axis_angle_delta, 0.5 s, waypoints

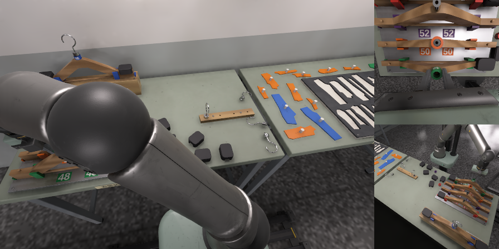R 340 506 157, 10 1 -99, 10 -100 0, 26. Base. Camera 7 138 627, 61 -10 -79, -16 -99 0

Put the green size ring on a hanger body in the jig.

position: -0.1 -0.1 -1.2; rotation: -0.10 1.00 0.00 5.9; gripper: 0.0
base: 0.0 0.0 0.0
